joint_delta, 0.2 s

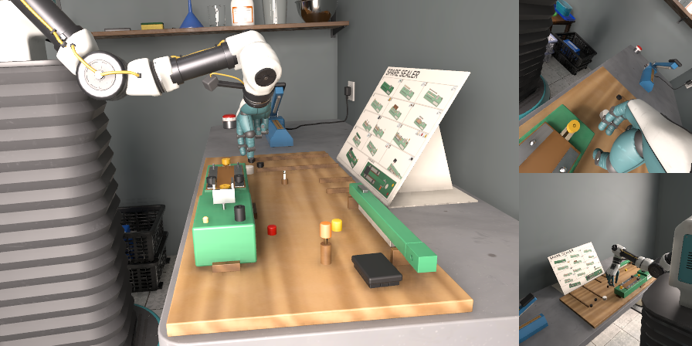R joints 33 8 72 45 -104 -85, 502 -193 97, 0 0 -100, -4 100 0, 29, tips 15 25 124, 24 69 125, 6 69 125, -10 40 66, -21 39 59. Torso joints 397. Base. Camera 366 -1155 315, 16 95 -27, 98 -18 -5

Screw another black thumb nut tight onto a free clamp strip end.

R501499498499501500499t500500500i500500500m500500500r500500500l500500500 B501500532
